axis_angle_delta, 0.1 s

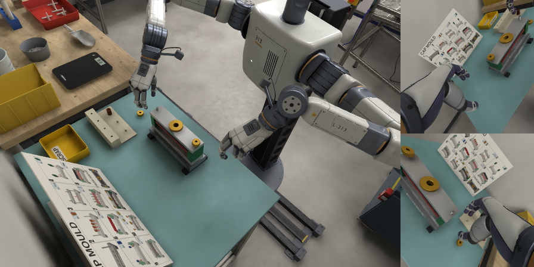R 544 -133 1004, 0 0 -100, 84 53 -1, 50, tips 14 14 124, 23 79 126, 6 79 125, -10 40 66, -21 39 59. L 429 241 1061, 0 0 -100, -97 26 0, 68, tips 15 -5 125, 24 -88 125, 7 -88 125, -10 -40 66, -21 -39 60. Base. Camera 784 535 1709, -36 -49 -79, -84 54 5

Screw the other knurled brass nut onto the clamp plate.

right position: 1.1 -4.7 -2.6; rotation: 0.28 -0.95 0.09 0.1; gripper: 5.0; thumb: 0.0 -0.1 0.0; index: 0.0 0.0 0.0; middle: 0.0 0.1 0.0; ring: 0.0 0.0 0.0; little: 0.1 0.0 0.0
left position: 0.0 0.0 0.0; gripper: 6.8; thumb: 0.0 0.0 0.0; index: 0.0 0.0 0.0; middle: 0.0 0.0 0.0; ring: 0.0 0.0 0.0; little: 0.0 0.0 0.0
base: 0.0 0.0 0.0
